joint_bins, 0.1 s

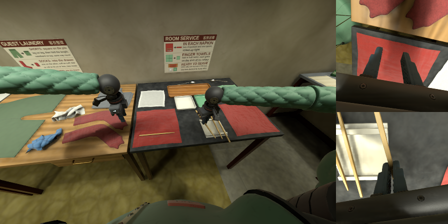R joints 84 67 -100 132 77 -80 55, 550 -291 883, 0 0 -100, -20 98 0, 6. L joints 106 52 -115 130 89 -74 -14, 581 186 960, 1 0 -100, 100 -1 1, 35. Torso joints 673. Base. Head -7 46. Camera 141 -11 1433, 69 -8 -72, -12 -99 0

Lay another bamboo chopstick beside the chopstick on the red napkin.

127 122 128 128 128 127 123 13 128 128 128 128 128 128 128 81 128 128 128 128 128 128
